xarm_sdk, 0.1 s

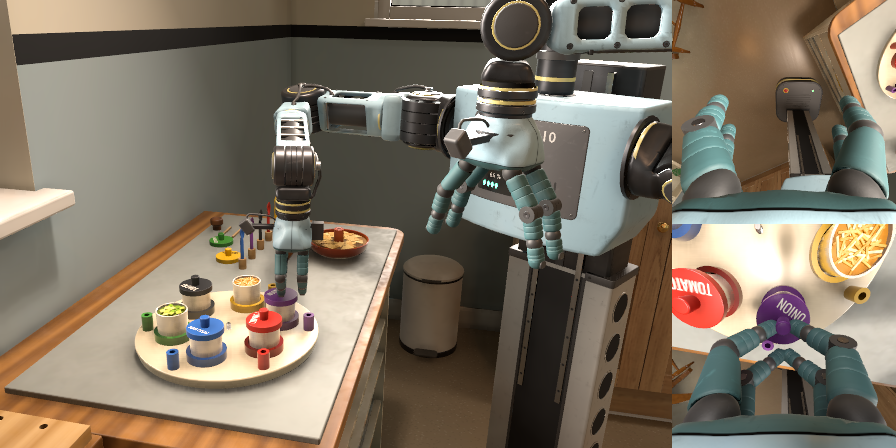R 358 -282 103, 1 -1 -100, -65 -76 0, 8, tips 18 -13 130, 19 12 130, -19 5 130, -19 -5 130. L 410 140 335, 0 0 -100, 0 -100 0, 112, tips 19 66 131, 19 -66 131, -19 -66 131, -19 66 131. Base. Camera 964 482 561, -64 -69 -33, -74 67 2
right.set_servo_cartesian([357.9, -282.1, 103.5, 179.8, -0.9, -40.9])
right.set_gripper_position(63)
right.move_thumb(18.3, -12.8, 130.0)
right.move_index(18.6, 11.6, 130.4)
right.move_middle(-18.6, 5.0, 129.7)
right.move_ring(-18.6, -4.8, 129.8)
left.set_servo_cartesian([410.5, 140.3, 334.7, -179.9, 0.1, 0.0])
left.set_gripper_position(850)
left.move_thumb(18.6, 66.1, 131.0)
left.move_index(18.6, -66.1, 131.0)
left.move_middle(-18.6, -66.1, 131.0)
left.move_ring(-18.6, 66.1, 131.0)
base.move(0.0, 0.0, 0.0)

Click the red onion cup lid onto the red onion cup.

right.set_servo_cartesian([357.3, -282.2, 95.5, 179.8, -0.5, -40.9])
right.set_gripper_position(0)
right.move_thumb(18.3, 6.6, 120.7)
right.move_index(18.6, -18.4, 112.8)
right.move_middle(-18.6, -20.9, 111.6)
right.move_ring(-18.6, 21.1, 111.7)
left.set_servo_cartesian([410.8, 139.7, 334.8, -179.9, 0.1, 0.0])
base.move(0.0, 0.1, 0.0)
